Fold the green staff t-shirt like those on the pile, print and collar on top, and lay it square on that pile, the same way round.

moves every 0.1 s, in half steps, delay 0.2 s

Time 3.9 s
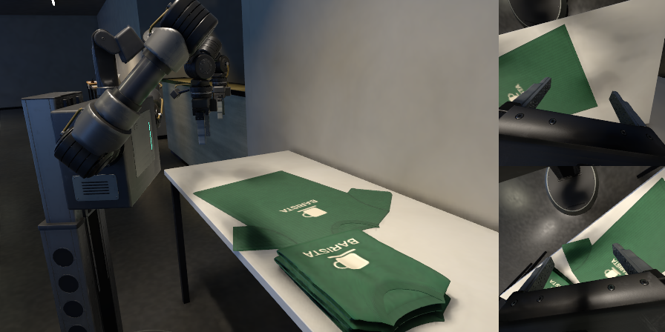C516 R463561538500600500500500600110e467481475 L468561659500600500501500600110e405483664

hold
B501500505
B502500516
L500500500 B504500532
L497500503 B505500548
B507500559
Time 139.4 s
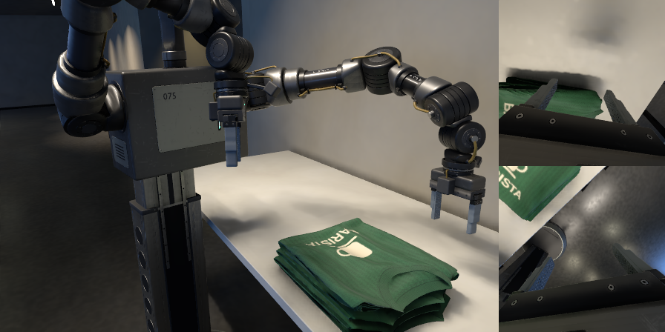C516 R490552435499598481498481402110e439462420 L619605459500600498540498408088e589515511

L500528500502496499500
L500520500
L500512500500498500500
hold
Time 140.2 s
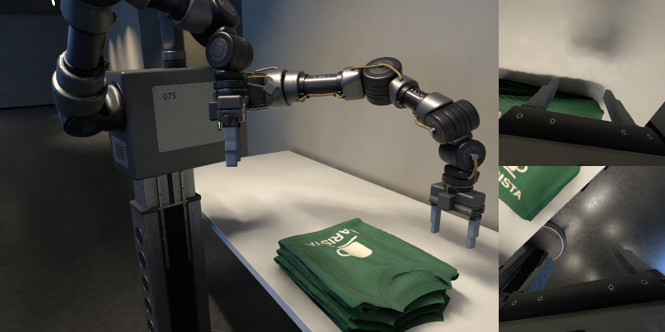C516 R490552435499598481498481402110e439462420 L619612459500600500543499410085e589520509

hold
L498508499500500500497
L497516497
L496528493500500500496
L497534490500500500491
L495534491
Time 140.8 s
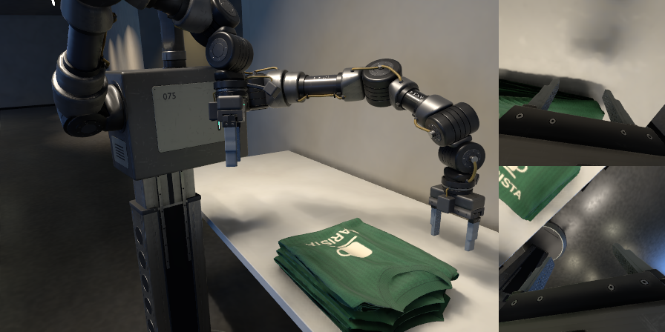C516 R490552435499598481498481402110e439462420 L618615458500600500543499410078e588522508

L493532491500500500495
L492528492
L490524493500500500494
L490520493
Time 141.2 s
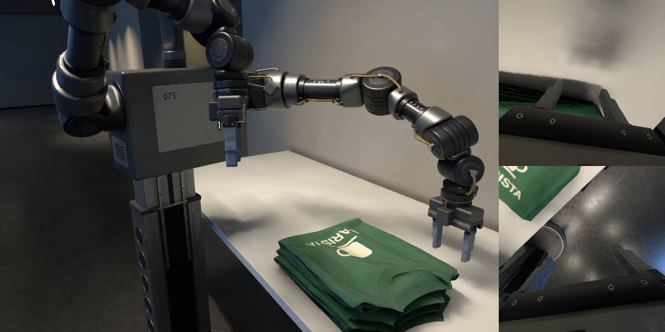C516 R490552435499598481498481402110e439462420 L617623456500600500543500410062e587527505

L487516491500500500495
L485514492
L485510492
L488506493
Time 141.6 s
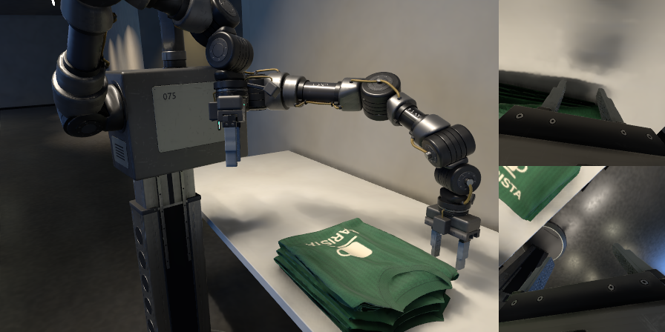C516 R490552435499598481498481402110e439462420 L615626455500600500543500410057e586529504

L490502494
hold
L498498501500500500497
L501498502500500500497
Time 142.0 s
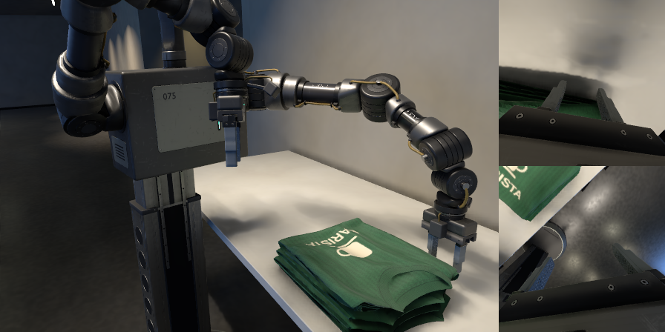C516 R490552435499598481498481402110e439462420 L613627454500600500543500410057e586530503

hold
L500500500
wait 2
L498500499
L493500496
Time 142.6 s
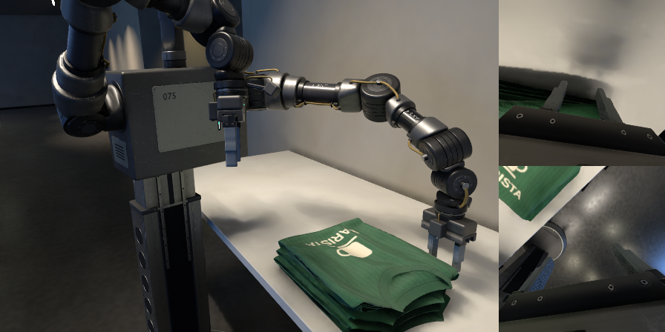C516 R490552435499598481498481402110e439462420 L613627454500600500543500410054e586530503

L490500494
L488498495
L488498495
L488498495
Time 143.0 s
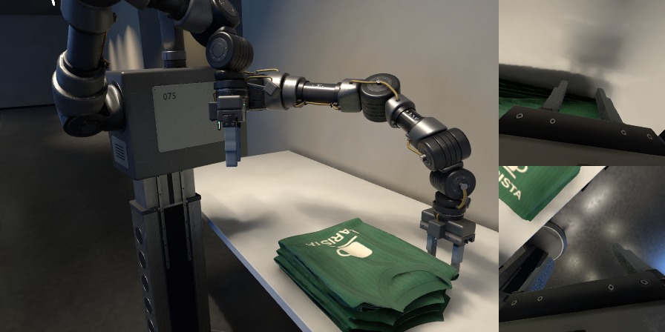C516 R490552435499598481498481402110e439462420 L611627453500600500543500410054e586530503

L489500497
L489500497
L490500494
L490500494
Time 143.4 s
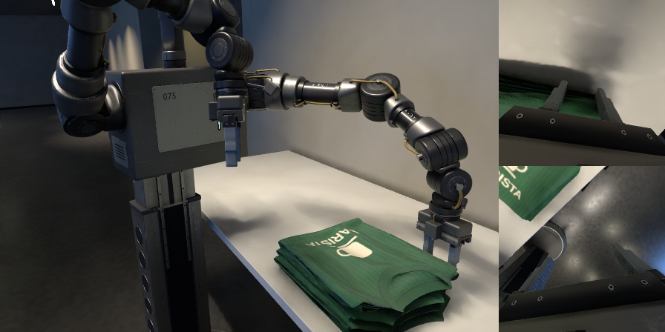C516 R490552435499598481498481402110e439462420 L609627452500600500543500410054e586529503

L488500495
L489500497
L491500498
L495500497
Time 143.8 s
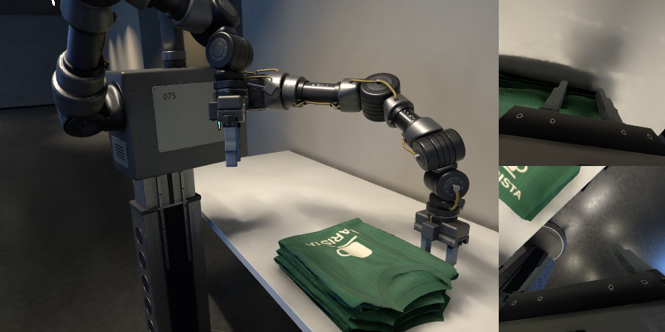C516 R490552435499598481498481402110e439462420 L607627451500600500543500410054e585529502

hold
hold
hold
L505498505
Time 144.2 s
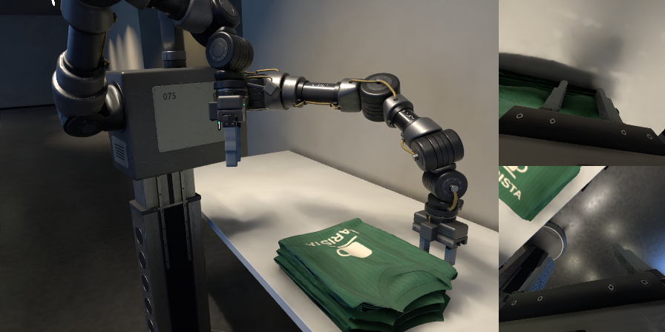C516 R490552435499598481498481402110e439462420 L606627451500600500543500410054e585529502

L513498509
L522496512
L527494513
L529488513
L526482511502500499503
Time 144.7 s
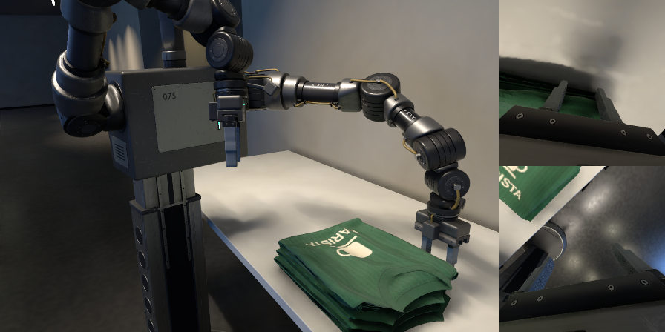C516 R490552435499598481498481402110e439462420 L609626452500600500543500410054e586529503

L517476510
L508472506500500500507
L502458506
L500444508500500500505
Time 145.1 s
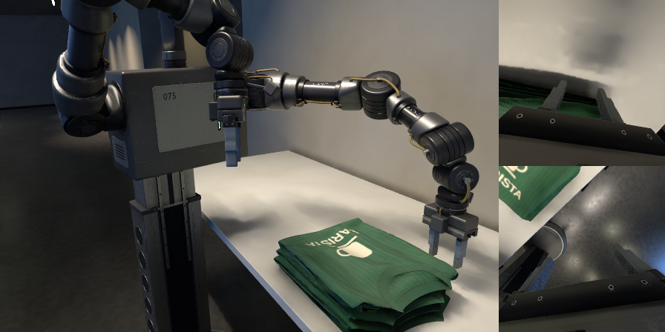C516 R490552435499598481498481402110e439462420 L614623455500600501543501410061e587527504

L499436511
L497434511501500502505
L494434510
L491432511500500500505
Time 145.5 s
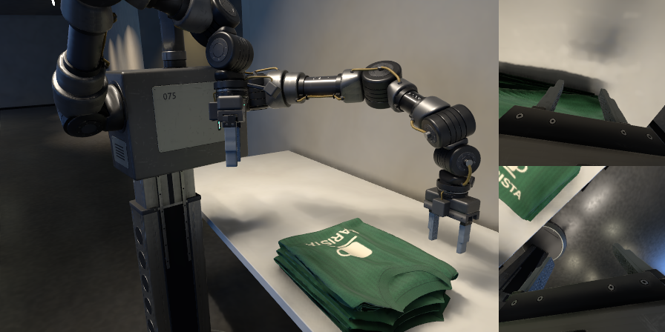C516 R490552435499598481498481402110e439462420 L614611456500600500543500410070e588518509

L488432510
L486432510500500500504
L484432511e498452515
L482430511500500500505e494442516
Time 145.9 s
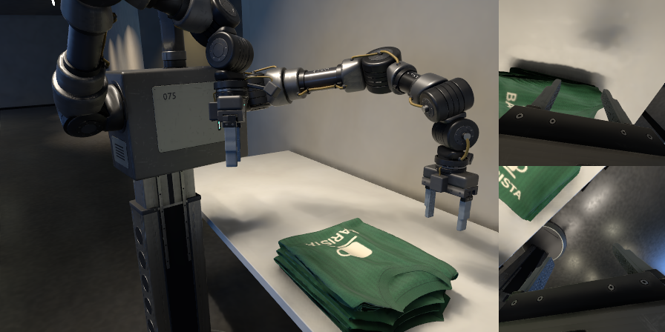C516 R490552435499598481498481402110e439462420 L612597458500600500543500410080e589509514

L478430510e492444517
L476430511501500502505e488442516
L474430511e486442516
L472430512502500499505e484444517
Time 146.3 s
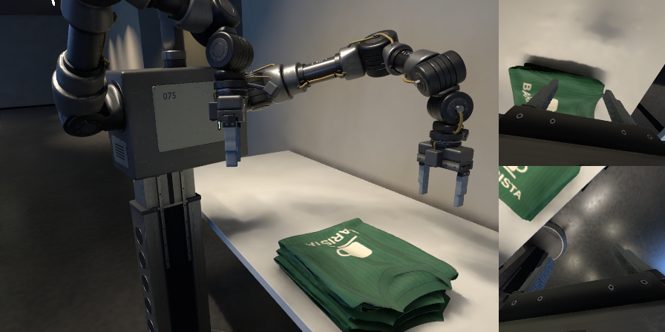C516 R490552435499598481498481402110e439462420 L608582460500600500543500410089e588497518

L468428513e482444518
L466428512500500500504e478440519
L463428510e476442519
L462428511501500502505e474444518
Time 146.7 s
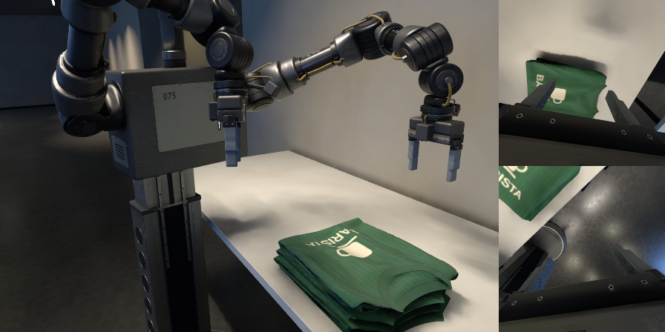C516 R490552435499598481498481402110e439462420 L601566463500600500543500410098e584485522

L460428511e471444516
L458428512500500500504e466438518
L455430511e466444518
L455434511e465450516
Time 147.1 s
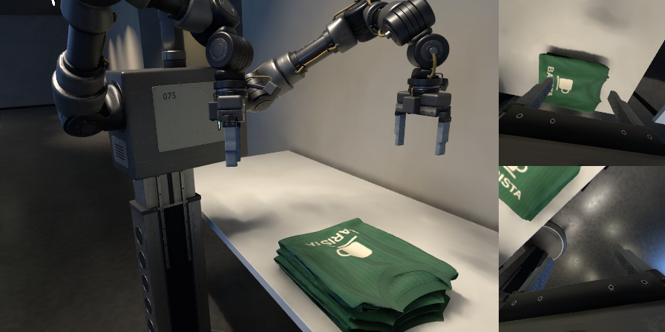C516 R490552435499598481498481402110e439462420 L594553465500600500543500410107e578473526

L463448508e472462510
L475464507
L488482503
hold
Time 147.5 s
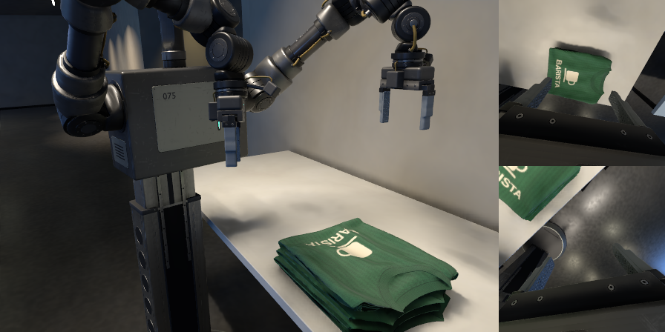C516 R490552435499598481498481402110e439462420 L585540468500600500543500410107e573465529

hold
hold
hold
hold
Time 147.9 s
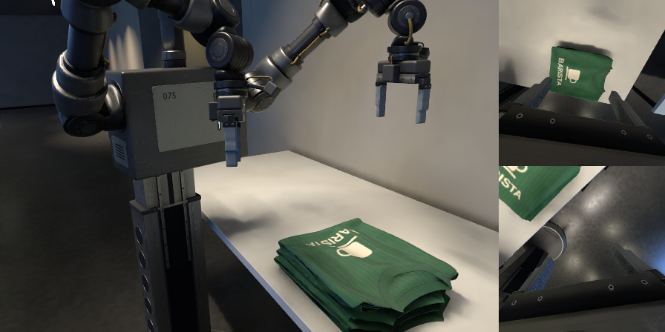C516 R490552435499598481498481402110e439462420 L585539468500600500543500410107e572464529

hold
hold
hold
hold
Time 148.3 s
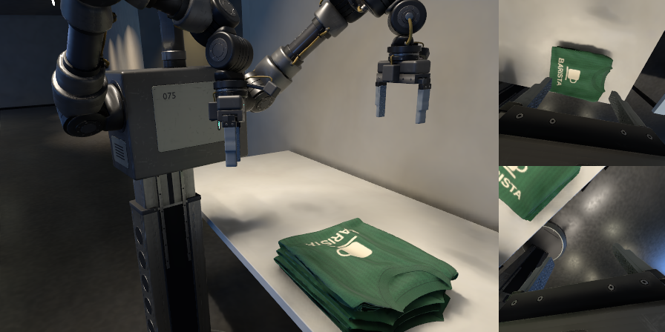C516 R490552435499598481498481402110e439462420 L585539468500600500543500410107e572464529

hold
hold
hold
hold
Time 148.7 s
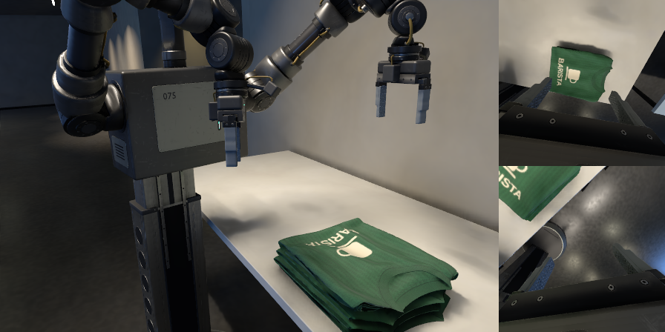C516 R490552435499598481498481402110e439462420 L585539468500600500543500410107e572464529

done
